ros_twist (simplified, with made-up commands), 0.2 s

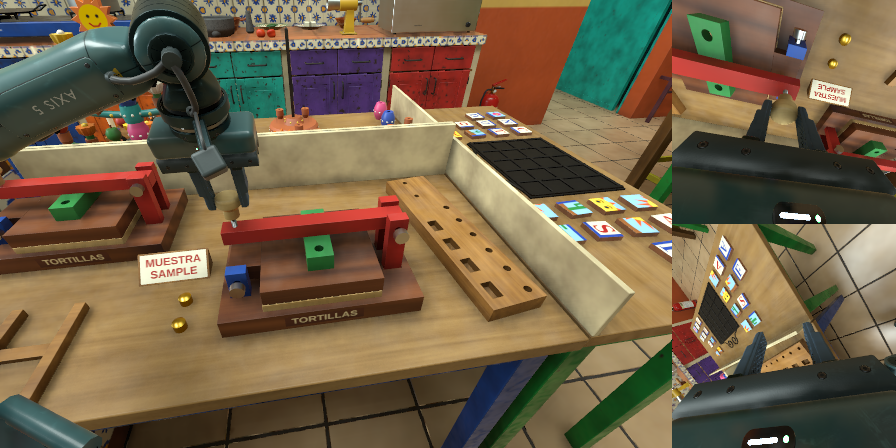R 447 -299 230, 51 -9 -85, -86 -8 -51, 52. L 411 300 180, 22 11 -97, -49 87 -1, 34. Base. Head 20 38. Camera 111 29 425, 74 27 -61, 34 -94 0

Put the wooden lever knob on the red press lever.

right_twist: {linear: {x: 0.000, y: 0.000, z: 0.000}, angular: {x: 0.00, y: 0.00, z: 0.00}}
right_gripper: {position: 0.052}
left_twist: {linear: {x: 0.001, y: -0.003, z: -0.023}, angular: {x: 0.00, y: 0.00, z: 0.00}}
left_gripper: {position: 0.000}
cmd_vel: {linear: {x: 0.000, y: 0.000}, angular: {z: 0.00}}
head: {pan: 0.00, tilt: 0.00}
